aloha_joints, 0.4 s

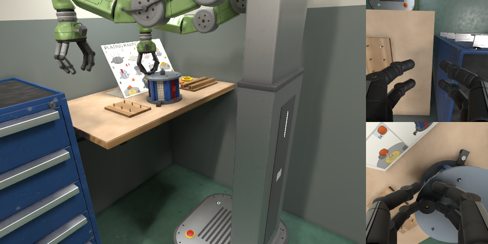R joints -16 2 52 48 135 127 -80, 533 -66 941, 0 0 -100, -63 -78 -1, 17, tips 18 -17 146, 18 16 147, -18 19 146, -18 -20 146. L joints 23 -27 89 50 58 -145 -55, 441 345 1034, 0 0 -100, 1 100 0, 39, tips 18 27 146, 18 -28 146, -18 -28 147, -18 28 147. Torso joints 819. Base. Camera -373 760 1179, 59 -70 -40, -78 -63 -4
[0.394, -0.469, 1.548, 0.871, 1.020, -2.536, -0.956, 0.31, 0.018, 0.027, 0.146, 0.018, -0.028, 0.146, -0.018, -0.028, 0.147, -0.018, 0.028, 0.147, -0.282, 0.026, 0.911, 0.841, 2.360, 2.211, -1.394, 0.13, 0.018, -0.017, 0.146, 0.018, 0.016, 0.147, -0.018, 0.019, 0.146, -0.018, -0.020, 0.146, 0.819, 0.000, 0.000, 0.000]

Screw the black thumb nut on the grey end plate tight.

[0.394, -0.470, 1.547, 0.872, 1.019, -2.536, -0.957, 0.31, 0.018, 0.028, 0.146, 0.018, -0.029, 0.146, -0.018, -0.028, 0.147, -0.018, 0.028, 0.147, -0.278, 0.002, 0.826, 1.011, 2.287, 2.323, -0.516, 0.13, 0.018, -0.016, 0.146, 0.018, 0.017, 0.147, -0.018, 0.000, 0.138, -0.018, 0.000, 0.138, 0.819, 0.000, 0.000, 0.000]
